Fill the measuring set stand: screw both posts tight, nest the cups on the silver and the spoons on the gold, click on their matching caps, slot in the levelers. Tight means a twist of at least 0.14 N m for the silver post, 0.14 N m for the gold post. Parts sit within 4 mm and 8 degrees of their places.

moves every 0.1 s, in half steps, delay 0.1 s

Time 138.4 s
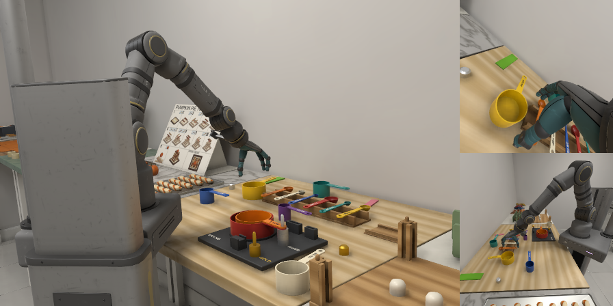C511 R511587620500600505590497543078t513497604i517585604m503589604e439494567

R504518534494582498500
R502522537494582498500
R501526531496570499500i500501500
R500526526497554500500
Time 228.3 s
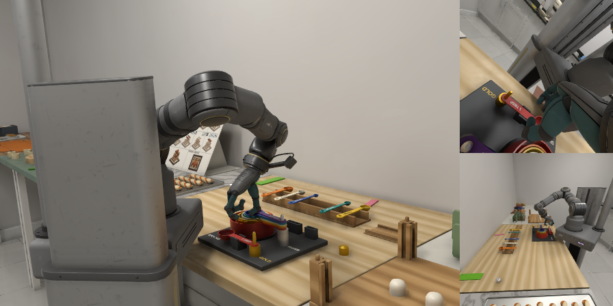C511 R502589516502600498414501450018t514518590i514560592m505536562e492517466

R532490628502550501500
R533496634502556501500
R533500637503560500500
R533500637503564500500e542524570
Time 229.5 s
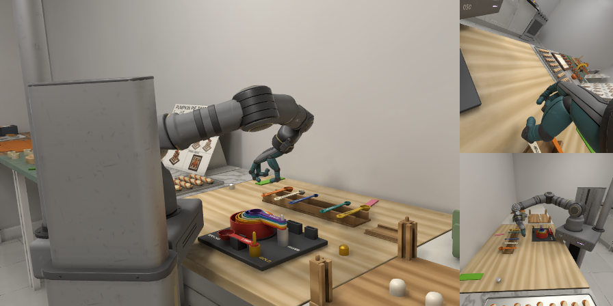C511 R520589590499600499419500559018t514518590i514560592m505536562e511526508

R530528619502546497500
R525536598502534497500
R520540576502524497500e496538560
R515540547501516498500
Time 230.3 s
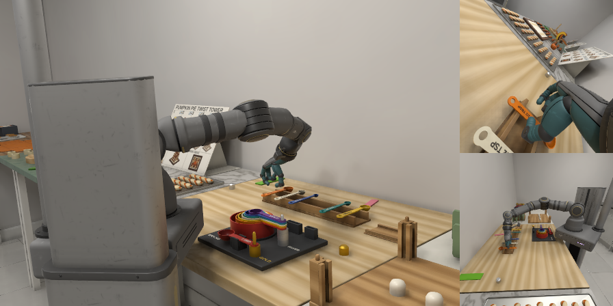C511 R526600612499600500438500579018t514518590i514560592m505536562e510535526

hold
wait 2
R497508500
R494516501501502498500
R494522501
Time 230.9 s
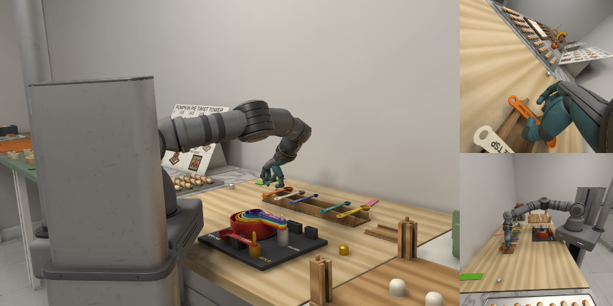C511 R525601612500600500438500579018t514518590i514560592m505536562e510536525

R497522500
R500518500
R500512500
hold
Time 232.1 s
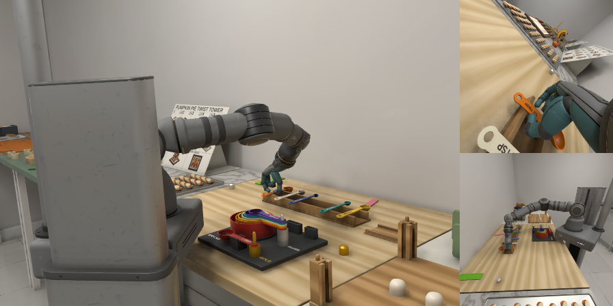C511 R525605612500600500439500579007t514524591i515551592m505536562e510537525

Rt500503500i501494500
Rt500502500i501494499
Rt500501499i500498498
Rt501503498i501496497m500500498
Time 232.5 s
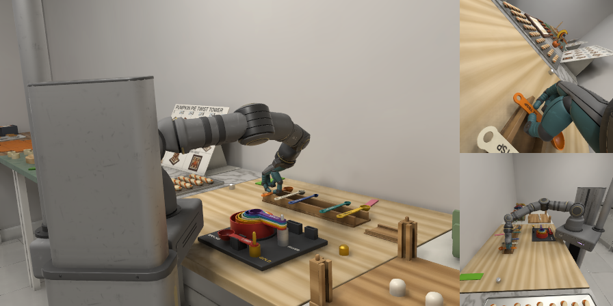C511 R525605612500600500439500579005t514524591i515547593m505536562e510537525

Rt501504498i501497497m500500497
Rt501506498i501494497
R500500500m500500497
hold
hold
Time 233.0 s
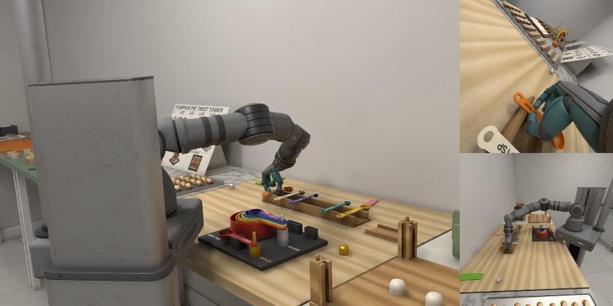C511 R525605612500600500439500579005t515525591i515548592m505537558e510537525

R500494500m500500497
R500488500
R499480502
R499474502m500500498
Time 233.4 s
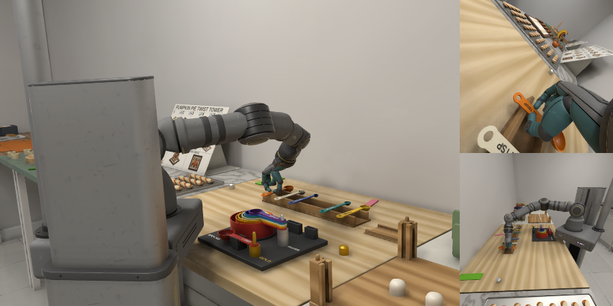C511 R525603612500600500439500579005t515525591i515548592m505537555e510536525

R499468502
R500468500
R500476500m500501499
hold
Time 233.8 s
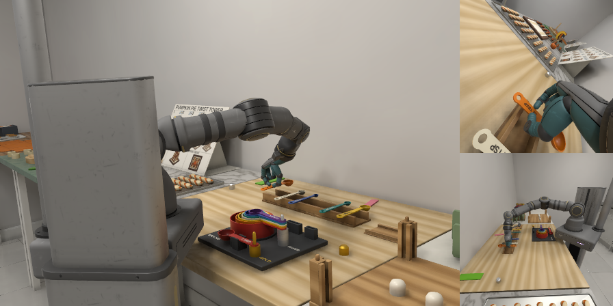C511 R525598612500600500439500579005t515525591i515548592m505537554e510533524

hold
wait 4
R498500499
hold
hold
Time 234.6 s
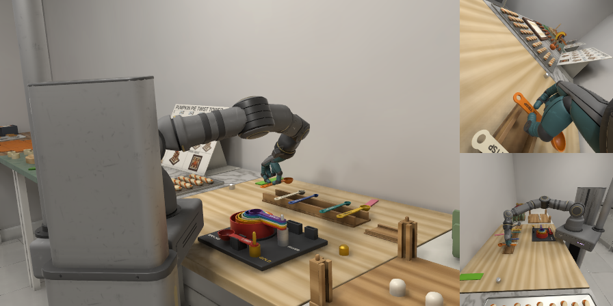C511 R525597612500600500439500579005t515525591i515548592m505538553e510533524

hold
R499480489498496499500
R494462472498492499500
R487454445500482500500
R478458420499472502500
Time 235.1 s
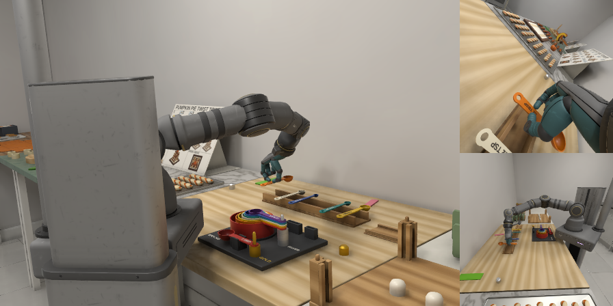C511 R524593608501600500436501577005t515525591i515548592m505538553e510529520

R472466395499460502500e504478420
R470474378497452500500e500482414
R467482369497444500500e496486416
R467486366496438502500e492486423
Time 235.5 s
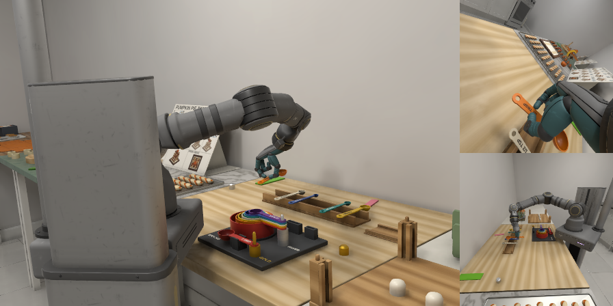C511 R520587589501600500419501559005t515525591i515548592m505538553e510525504

R466490365496432502500e487484429
R466494365496430502500e484486432
R466498365496428499500e480486434
R467498366496428499500e474484432
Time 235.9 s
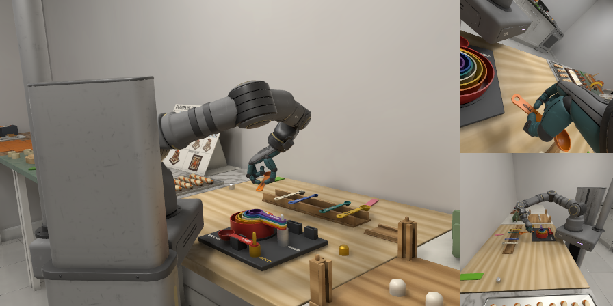C511 R514586564502600499402502521005t515525591i515547592m505538553e507522491

R467498366496428499500t499506497i501495498e468482430
R467498363496430499500
R466500365497434500500
R467502366497436500500
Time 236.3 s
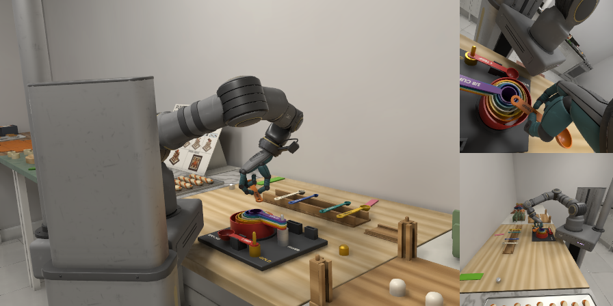C511 R508586539504600499403504477005t514525591i515548593m505538553e500518477

R468506372497444500500e439486425
R470510381496452499500e435490430
R475518402497462500500e441496439
R480524421497472500500e451500455
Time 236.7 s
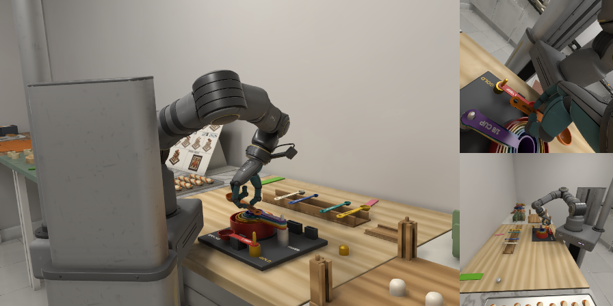C511 R502587516505600500416505446005t514525591i515548593m505538553e489516464

R486528449499482502500
R492528471498490499500
R497518490
R500508497
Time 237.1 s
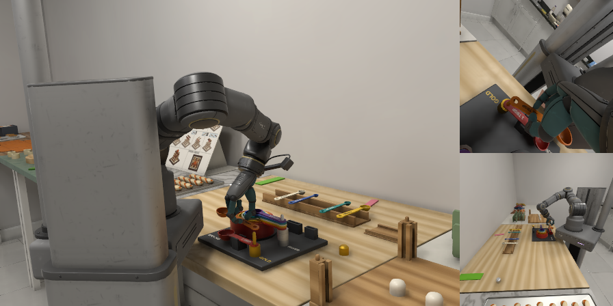C511 R500592506505600500423504437005t514525591i515548593m505538553e485517460

hold
hold
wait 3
R502500504
hold
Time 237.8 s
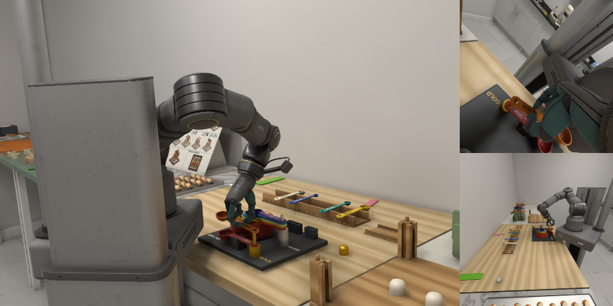C511 R500593506506600500423504437005t514525591i515548593m505538553e485517460

hold
hold
R499502504480512497500
R498504506464522495500t502505497e545480553
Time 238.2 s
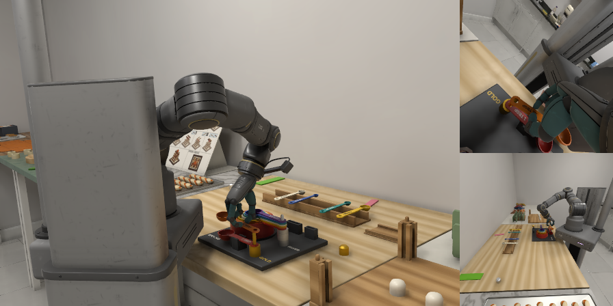C511 R500593506506600499422504437005t514525591i515548593m505538553e486516461

R499504507465520496500e542472557
R500504503
R500502500496504499500
hold
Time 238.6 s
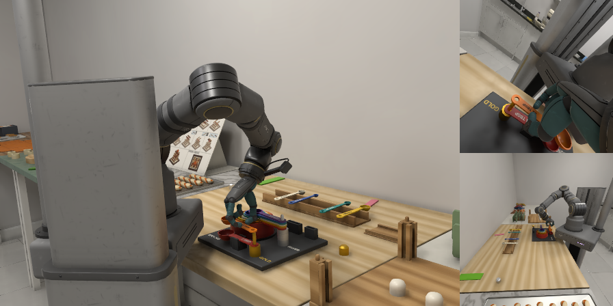C511 R500594506507598481416495445005t515526591i515548593m505538553e491513468

hold
hold
R499502504495488504500
R499506504492476507500
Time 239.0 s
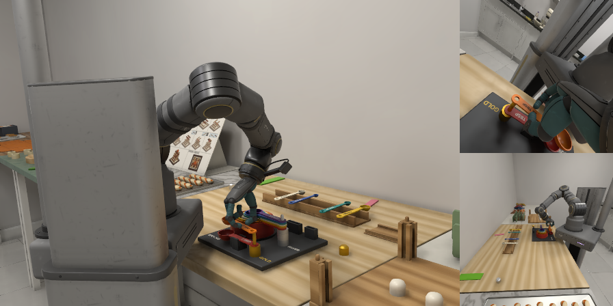C511 R500594506507598481417495444005t516526591i515548593m505538553e492513469

R499508504492478507500
R500510503
hold
R500504503
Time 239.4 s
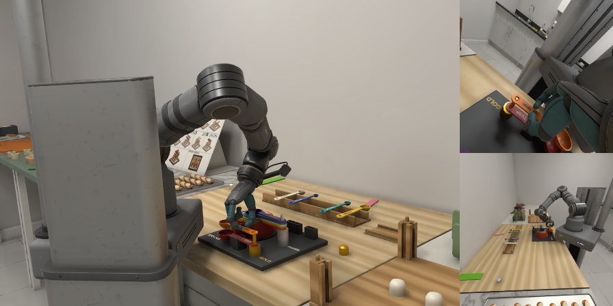C511 R500595506506597478423491437005t516526591i515548593m505538553e495514472

hold
R499500502
hold
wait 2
R500506500t499505498i501493496
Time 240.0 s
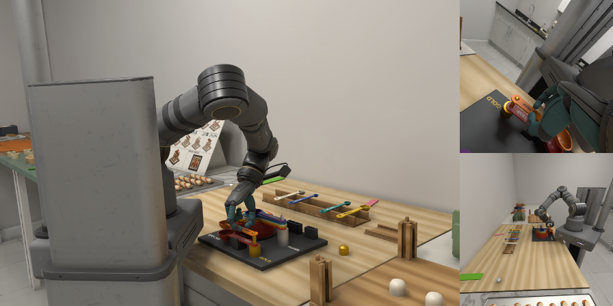C511 R500596507506597478423491437005t516526591i515548593m505538553e495514472

R500514500497498500500
R500518500
R500518503
R500518503
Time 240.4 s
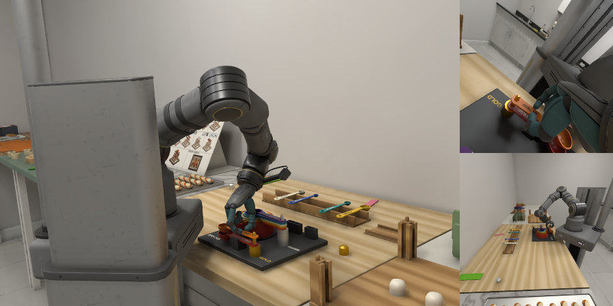C511 R500598506506597477424490436005t515525591i515548593m505538553e496515473

R500516503
R499514502
R500510503t500504498i501495497
Rt500501499i500498499
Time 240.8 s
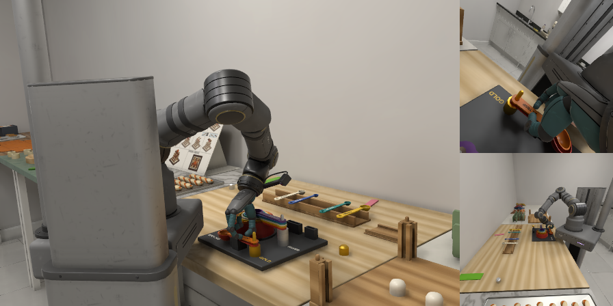C511 R500601506506597477424490436005t515525591i515548593m505538553e497517473

Rt500499500i500501500
Rt500498500i500501500
R500500500t500497500i500502500
Rt500497500i500503500
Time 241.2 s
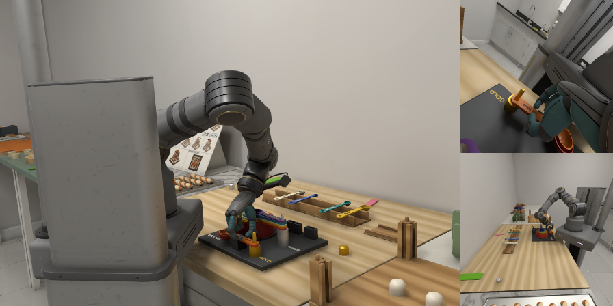C511 R500601506506597477424490436007t515524590i515549593m505538553e497517473

Rt499494500i499507499m500500501
Ri499509499m500499505
Rt500499500i499506499m500500505
Rm500500505
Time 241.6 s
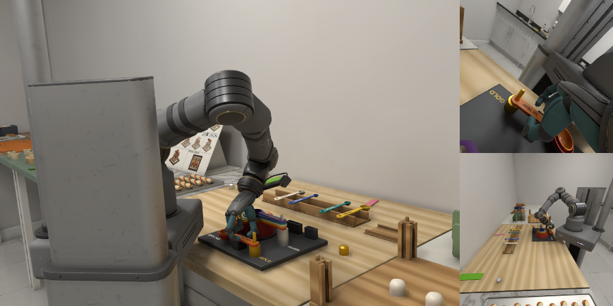C511 R500601506506597477424490436016t514519590i514558592m505537557e497517473

R500498503t500502500m500500505
R500490503
R500478503
R499462502m500500501
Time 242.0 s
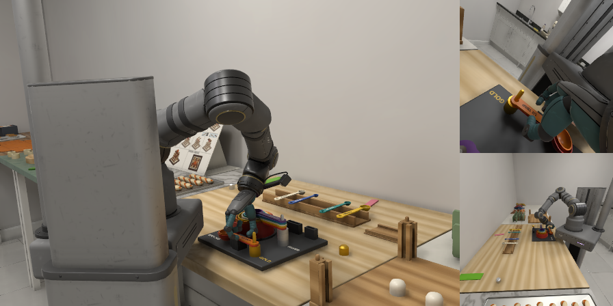C511 R500600506506597477424490436015t514520590i514558592m505537562e497516473

R499452502
R500448500
R502452501
R500468503
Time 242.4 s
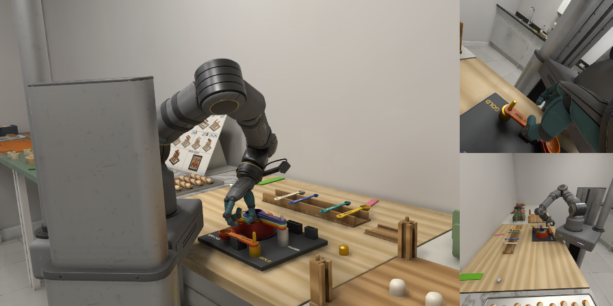C511 R500591506506597477424490436014t514521590i514558592m505537562e493510472

hold
R499496502
hold
hold
B505499500
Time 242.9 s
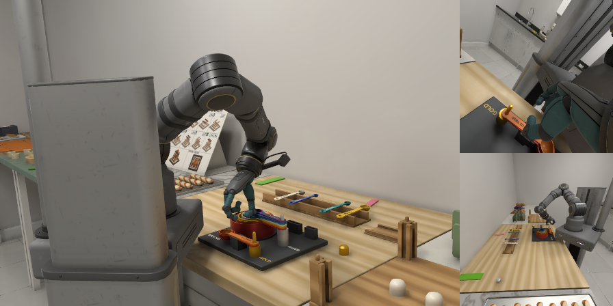C511 R500589506506597477424490436014t514521590i514558592m505537562e492509472

B517496499
B530493499
B536492499
B532493498
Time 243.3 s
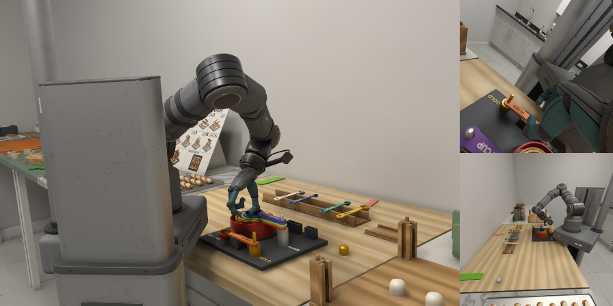C511 R504589517506597477424490436014t514521590i514558592m505537562e496509482

B519496499
hold
hold
hold
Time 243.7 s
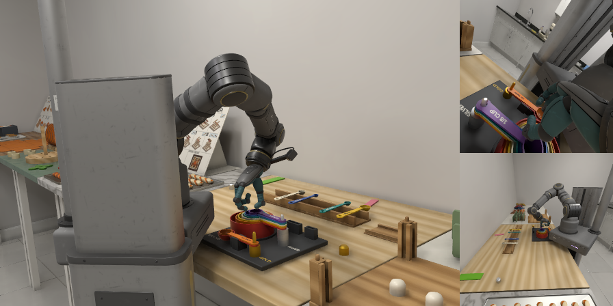C511 R505589521506597477423490437014t514521590i514558592m505537562e497509487

hold
R523494513502510501500t500499500i500501500
R546490523503522500500t500498500i500502500
R573490536504540501500
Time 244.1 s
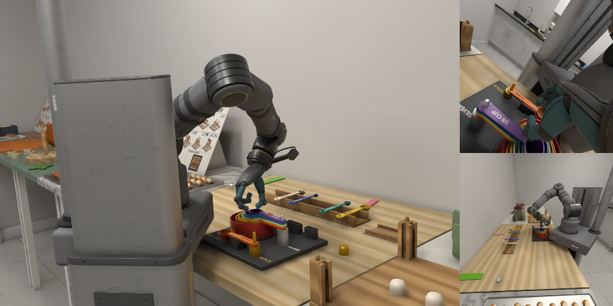C511 R509588522504597478420490441015t514520590i514559592m505537562e499510488

R590492544507554501500e533514536
R606494549511570499500e536522538
R615498554512582497500
R617504555512590494500
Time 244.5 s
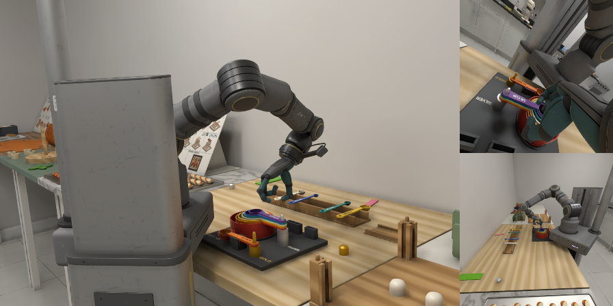C511 R527587531496599483403492478017t514519590i514560592m505537562e505515494

R615512554513592493500
R614518552513594490500
R614524552511592489500
R612532554509588489500
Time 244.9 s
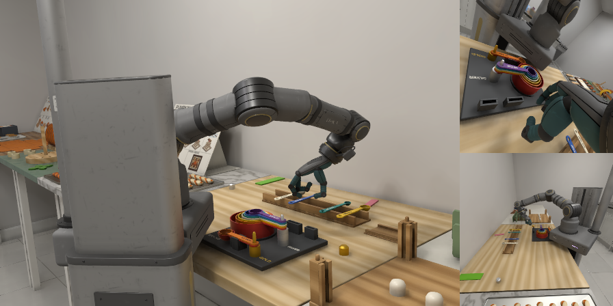C511 R548590541494600494406496535017t514519590i514560592m505537562e512524500

R608536553507580488500
R596536546504566488500
R581532540503552490500
R560528531502536494500
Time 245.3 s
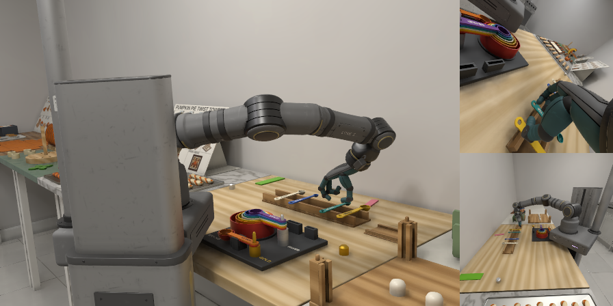C511 R566596550498600499430499572017t514519590i514560592m505537562e516533507

R543522523501524496500
R525512514501512496500
hold
hold
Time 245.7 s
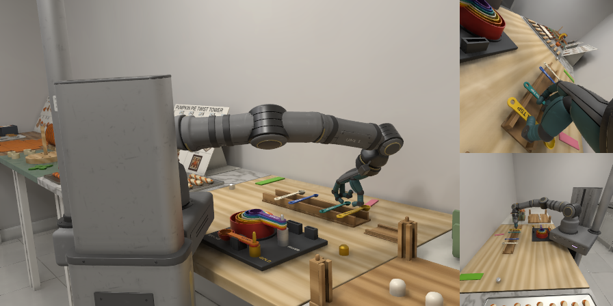C511 R572599553500600500438500579017t514519590i514560592m505537562e517537512

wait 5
R499498502
hold
hold
hold
R497510500
R497518500
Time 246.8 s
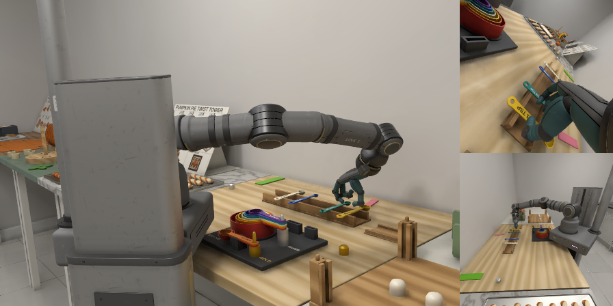C511 R572599553500600500438500579017t514519590i514560592m505537562e517537511

R497524500
R499524502
R499520502
R499514502
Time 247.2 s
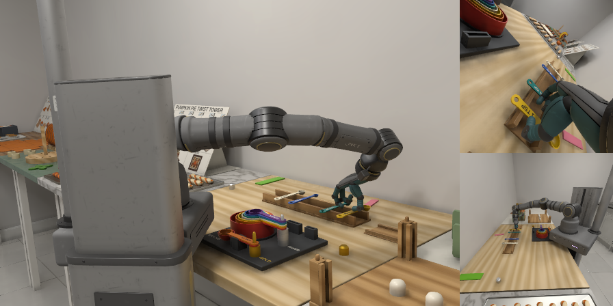C511 R571603553500600500438500579017t514519590i514560592m505537562e518539512

hold
hold
hold
Rt500505500i500495500
hold
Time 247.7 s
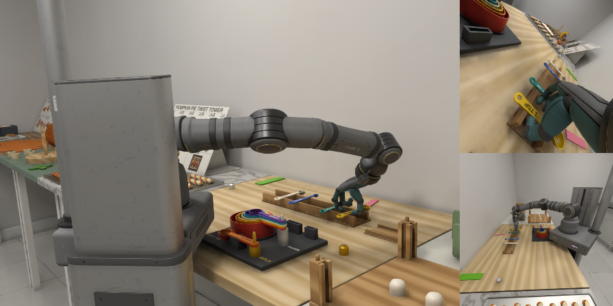C511 R571605553500600500438500579017t514519590i514560592m505537562e518540512

Ri500495500
Ri501495500
Ri501495500
Rt501502500i501495500
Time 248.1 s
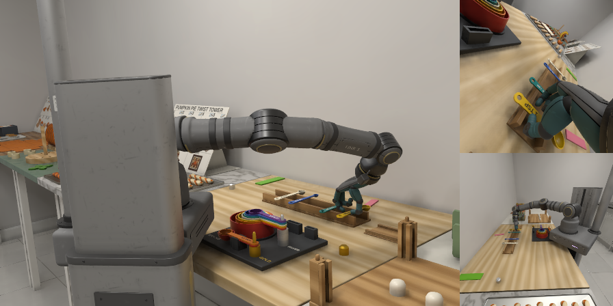C511 R571605553500600500438500579009t514524591i515553592m505537562e518540512

Rt500503500i500495500
Rt500503500i500495500
Rt500503500i500495500
Rt500500499i500498499
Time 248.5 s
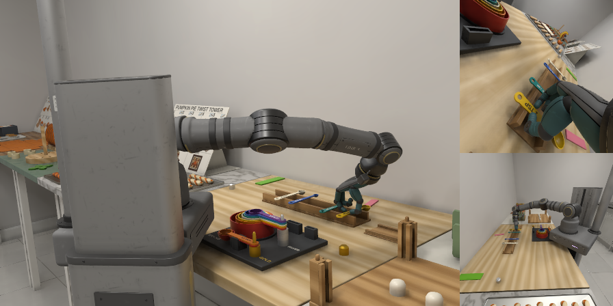C511 R571605553500600500438500579004t514526591i515548592m505537562e518539512

Rt501503498i501497497m500500498
Ri501497497m500500497
Rt501506498i501495498
Rm500500497
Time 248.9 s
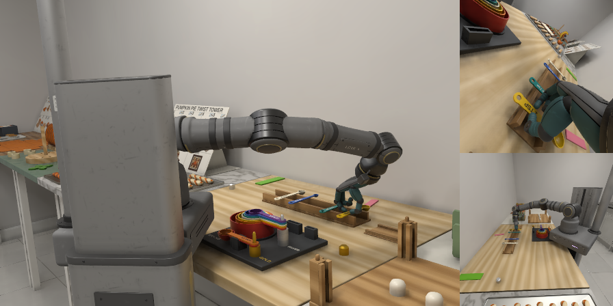C511 R571605553500600500438500579004t515525590i516548591m505537560e518539512

hold
Rm500500497
hold
hold
R499496502m500500498
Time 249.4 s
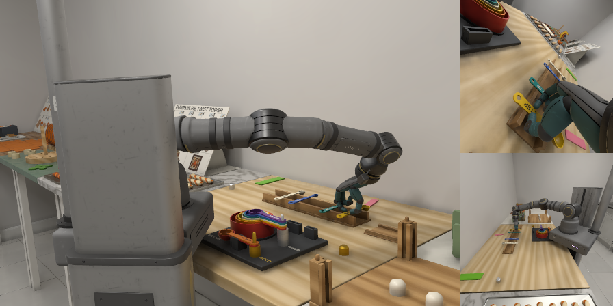C511 R571605553500600500438500579004t515525591i516548592m506537556e518539512

R499488502
R500480500
R500472500i501495497m500501498
R499468502e499492492
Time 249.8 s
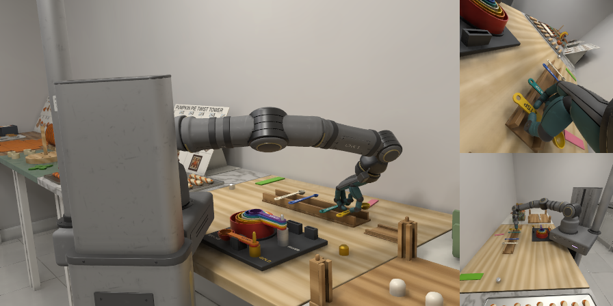C511 R571602553500600500438500579004t515526591i516548592m506537554e517538511

R499468502e499488494
R499478502e499494494
Re501498498
R499496502
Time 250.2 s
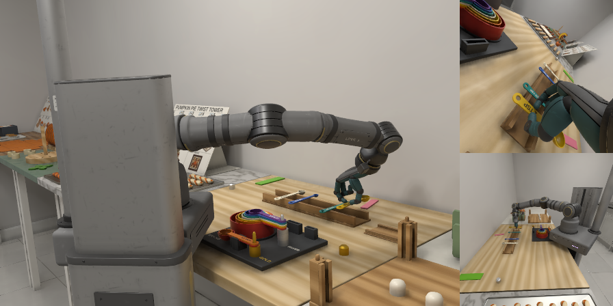C511 R571597553500600500438500579005t515525591i516548592m506538553e517536510

hold
hold
B499500500
B491502500
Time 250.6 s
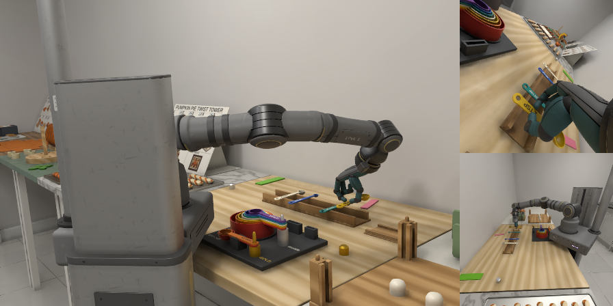C511 R571597553500600500438500579005t515525591i516548592m506538553e517536510

B476506500
B462509500
B455511500
B457510500
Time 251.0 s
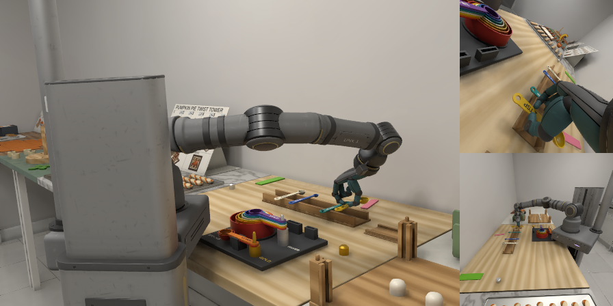C511 R567597542500600500438500579005t515525591i516548592m506538553e512536496

B466508500
B480505500
hold
hold
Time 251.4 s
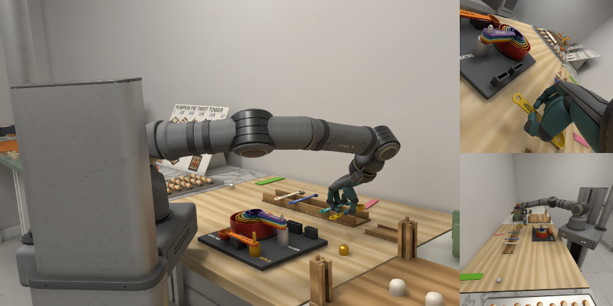C511 R562597529500600500438500579005t515525591i516548592m506538553e508536487

hold
hold
hold
hold
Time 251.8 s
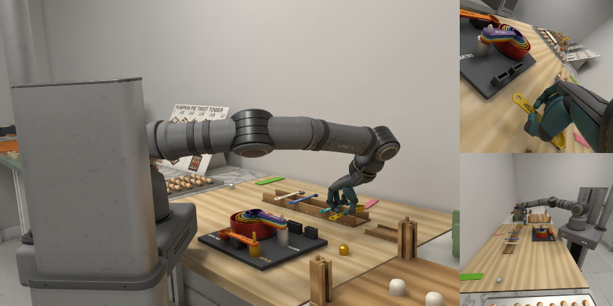C511 R562597530500600500438500579005t515525591i516548592m506538553e508536487

R499496502
R491476498500496500500
R479454494500490500500
R454442485500476500500
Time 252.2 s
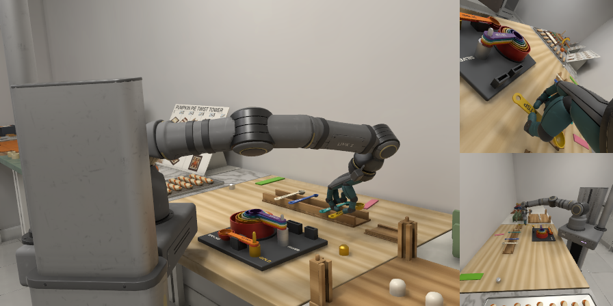C511 R561594529500600500436500577005t515525591i516548592m506538553e507534485

R430444476499460502500
R409456467499442502500
R401470464498430503500
R400482466498424503500e473462464
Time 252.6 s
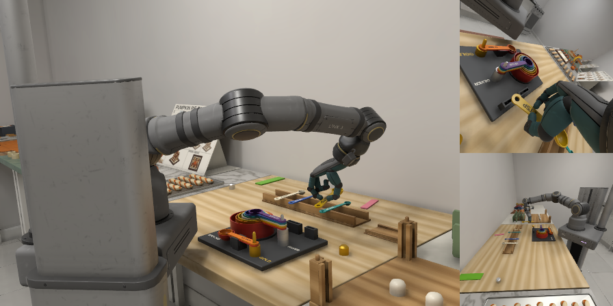C511 R546585524501600499415501553005t515525591i516548592m506538553e502523477

R404490467498424503500e474468468
R406494468499424502500e475470470
R409498467499422502500e472468474
R409502467497422500500e471468475
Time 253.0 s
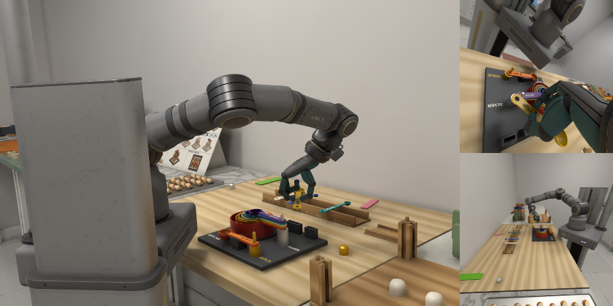C511 R529584517501600499400501507005t515525591i516548592m506538553e497517471

R407504466497422500500e468468476
R403508465497424500500e465468473
R401514464497428500500e465474473
R410522469499440502500e470480477
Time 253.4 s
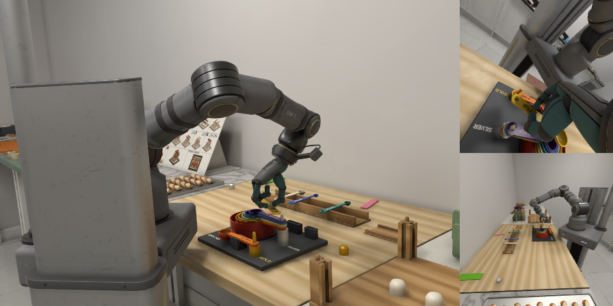C511 R511585511503600498408502460005t515525591i516548592m506538553e491511466

R424530474499452502500e476488482
R448534482499470502500e490498490
R467534490499484502500e499506494
R485522496499494502500e504508498
